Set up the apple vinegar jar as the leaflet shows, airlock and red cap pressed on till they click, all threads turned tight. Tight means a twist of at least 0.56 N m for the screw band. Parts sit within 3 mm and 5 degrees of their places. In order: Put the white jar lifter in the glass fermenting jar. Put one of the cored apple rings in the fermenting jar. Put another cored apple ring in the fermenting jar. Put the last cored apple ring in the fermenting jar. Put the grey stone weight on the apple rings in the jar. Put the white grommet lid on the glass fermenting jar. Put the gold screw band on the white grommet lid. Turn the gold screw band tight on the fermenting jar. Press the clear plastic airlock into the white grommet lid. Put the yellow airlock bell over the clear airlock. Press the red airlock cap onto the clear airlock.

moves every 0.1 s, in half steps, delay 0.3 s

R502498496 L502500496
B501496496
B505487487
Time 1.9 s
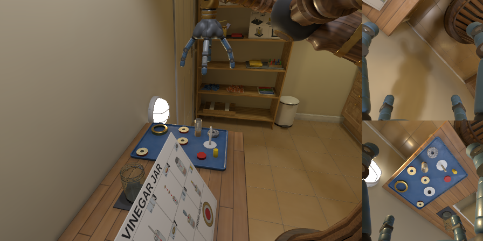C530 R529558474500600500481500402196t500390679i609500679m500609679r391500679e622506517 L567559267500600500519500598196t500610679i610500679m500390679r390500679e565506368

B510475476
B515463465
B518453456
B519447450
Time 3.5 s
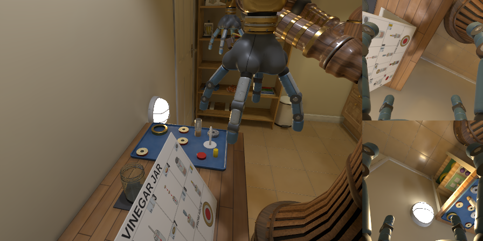C530 R568558565500600500451500413196t500390679i609500679m500609679r391500679e671506578 L540559356500600500549500587196t500610679i610500679m500390679r390500679e570506453

hold
hold
hold
R501498494 Li501500500r499500500
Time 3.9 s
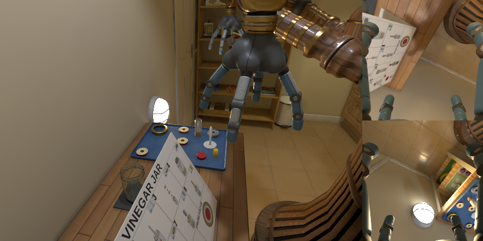C530 R569558566500600500451500413196t500390679i609500679m500609679r391500679e671506578 L541558358500600500549500587196t500610679i610500679m500390679r390500679e571506454

L502500499i509500496r491500496
Li521500490r479500490
R502498499 Li529500483r471500483
Li522500487r478500487
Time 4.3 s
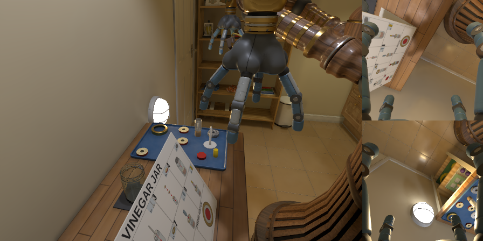C530 R568558565500600500451500413196t500390679i609500679m500609679r391500679e671506578 L540559357500600500549500587196t500610679i611500679m500390679r389500679e571506454

Li515500489r485500489
Li509500493r491500493
Li506500495r494500495
Li504500497r496500497
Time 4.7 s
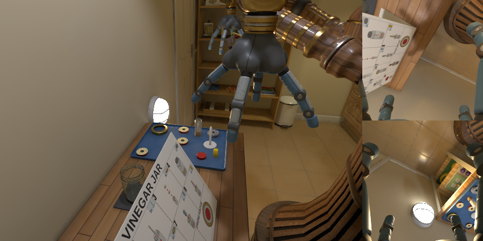C530 R569558566500600500451500413196t500390679i609500679m500609679r391500679e671506578 L541559357500600500549500587196t500610679i638500664m500390679r362500664e571506454

L501502504t500496500m500505500
L499512520500504500500t500490500m500510500
L497522534501506502500t500488500m500512500
L497524541501510502500t500490500m500511500
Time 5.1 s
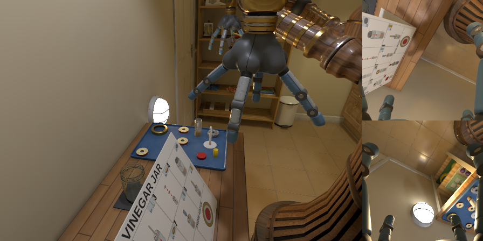C530 R569558566500600500451500413196t500390679i609500679m500609679r391500679e671506578 L541559357500600500549500587196t500610679i646500657m500390679r354500657e571506454

L498524543500514500500t500493500m500511500
L498526543502514499500t500495500m500511500
L496526544502514499500t500495500m500511500
L495524542500514500500t500494500m500511500e541520528
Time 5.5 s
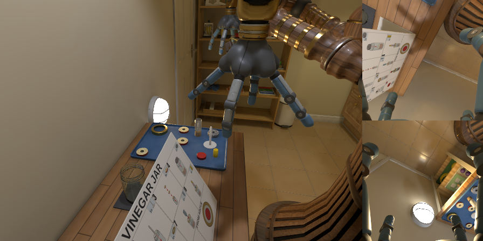C530 R569558566500600500451500413196t500390679i609500679m500609679r391500679e671506578 L540563366500600500554500584172t500596679i646500657m500404679r354500657e576510459

L495524542501514502500t500493500m500511500
L498524543501512502500t500492500m500512500
L498526543501512502500t500492500m500512500
L498526543502514499500t500492500m500512500
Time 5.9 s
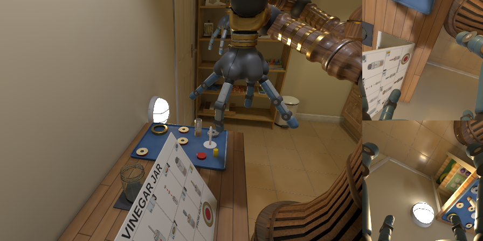C530 R568558566500600500451500413196t500390679i609500679m500609679r391500679e671506578 L539569376500600500563500578152t500589679i646500657m500418679r354500657e584515466

L498524543502514499500t500492500m500512500
L495524542501514502500t500492500m500512500
L495524542501514502500t500492500m500512500
L498524543503514501500t500491500m500512500e537514516
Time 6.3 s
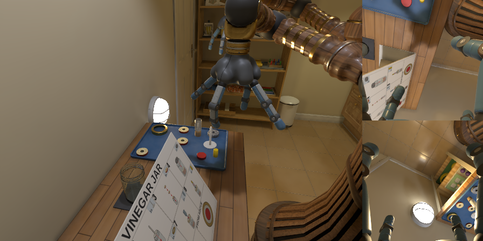C530 R569558566500600500451500413196t500390679i609500679m500609679r391500679e671506578 L538574386500600500570500571128t500579679i646500657m500432679r354500657e593520471

L498524543502514499500t500489500m500512500
L496524544500514500500t500488500m500513500
L496526544501514502500t500488500m500513500
L495526542501514502500t500487500m500513500
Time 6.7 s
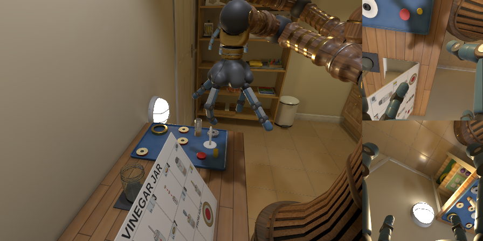C530 R569558566500600500451500413196t500390679i609500679m500609679r391500679e671506578 L537580397500600500577500563103t500569679i646500657m500446679r354500657e601525475

L497524541501514502500t500487500m500513500
L498524543502514499500t500487500m500513500
L498524543502512499500t500487500m500513500e529510507
L495524542501512502500t500487499m500507499e528514505
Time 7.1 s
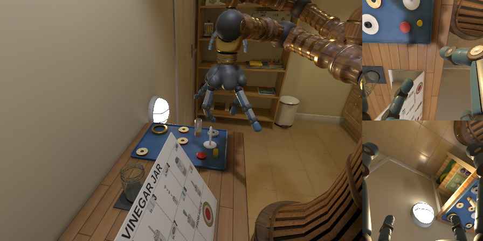C530 R569558566500600500451500413196t500390679i609500679m500609679r391500679e671506578 L536586407500600499584501555073t500553679i646500657m500461679r354500657e609530478

L496524544501514502500t500487499m500507499e528516505
L496524544501514502500t500487500e528516505
L498524543503514501500m500501500e522518504
L498524543502514499500t500496498i499500501m500509496r501500501e523522506
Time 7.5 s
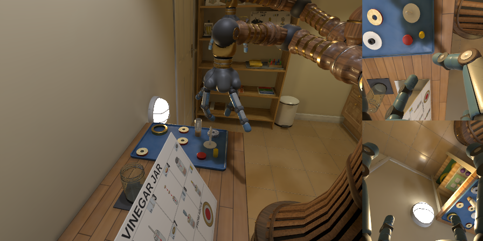C530 R569558566500600500451500413196t500390679i609500679m500609679r391500679e671506578 L535591417500600500589500546044t500536679i646500657m500473679r354500657e616533479

L495524542500514500500t500499500i499500500m500501500r501500500e522518504
L495524542501514502500t500496498m500505498
L498524543501512502500t500488495i497500503m500512493r503500502
L498524543503510501500t500482490i496500503m500523486r504500503
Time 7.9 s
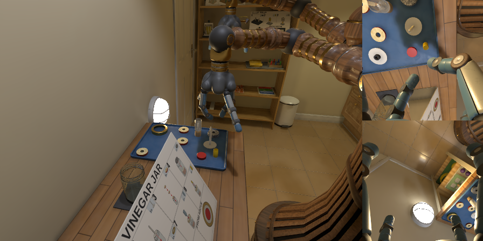C530 R569558566500600500451500413196t500390679i609500679m500609679r391500679e671506578 L534597427500600500593500536027t500526678i646500658m500479677r354500658e622537481

L498524543502508499500t500502502i505500495m500494503r494500495
L496522539t500505503i504500497m500495504r493500494
L497518531501502502500t500511507i506500495m500483510r495500496
L500508514m500491504r496500496
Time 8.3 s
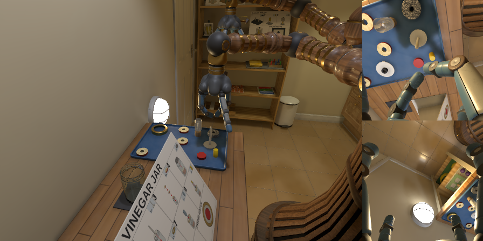C530 R569558566500600500451500413196t500390679i609500679m500609679r391500679e671506578 L534603437500600500596500528000t500512672i640500663m500494669r363500666e627541481

L501500502
Lr497500497
hold
hold
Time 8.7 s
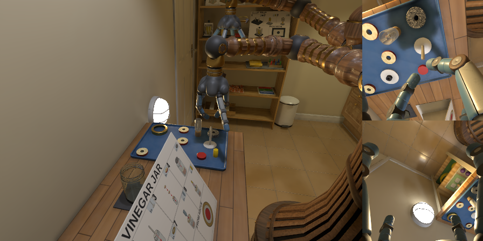C530 R569558566500600500451500413196t500390679i609500679m500609679r391500679e671506578 L533606443500600500596500527025t500523679i646500657m500478678r357500660e630544481

hold
L502498496
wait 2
L501520497e496510501
L501542497e500520500
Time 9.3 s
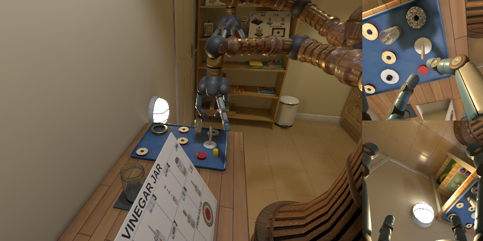C530 R569558566500600500451500413196t500390679i609500679m500609679r391500679e671506578 L533606443500600500596500527028t500524679i646500657m500476679r354500658e630543481

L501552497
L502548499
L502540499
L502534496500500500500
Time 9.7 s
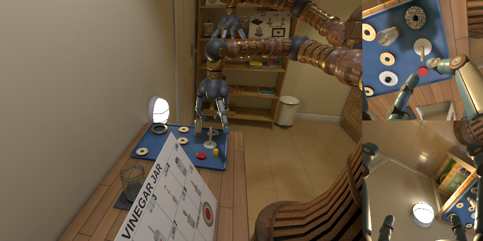C530 R569558566500600500451500413196t500390679i609500679m500609679r391500679e671506578 L533610443500600500596500527028t500524679i646500657m500476679r354500658e630545481

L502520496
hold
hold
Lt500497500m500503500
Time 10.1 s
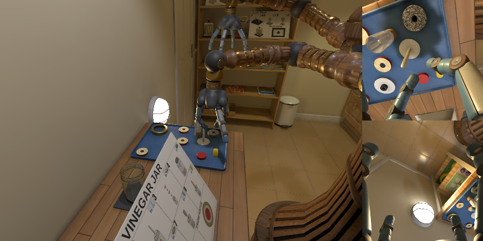C530 R569558566500600500451500413196t500390679i609500679m500609679r391500679e671506577 L533620443500600500596500527028t500524679i646500658m500476679r354500658e630551481

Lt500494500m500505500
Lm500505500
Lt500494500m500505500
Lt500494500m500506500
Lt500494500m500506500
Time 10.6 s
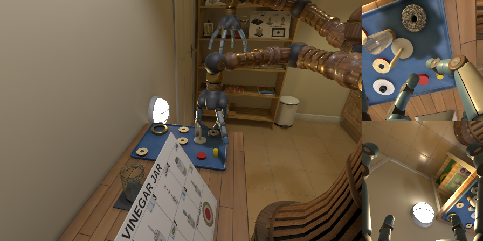C530 R569558566500600500451500413196t500390679i609500679m500609679r391500679e671506577 L533621443500600500596500527023t500521679i646500658m500478679r354500658e630552481

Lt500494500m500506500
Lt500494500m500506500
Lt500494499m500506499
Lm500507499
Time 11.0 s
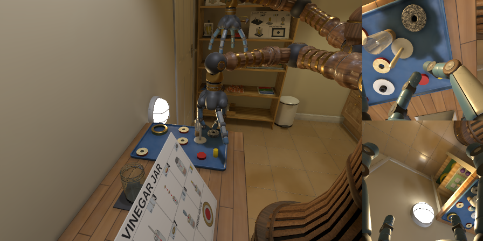C530 R569558566500600500451500413196t500390679i609500679m500609679r391500679e671506577 L533621443500600500596500527010t500514679i646500658m500485679r354500658e630552481

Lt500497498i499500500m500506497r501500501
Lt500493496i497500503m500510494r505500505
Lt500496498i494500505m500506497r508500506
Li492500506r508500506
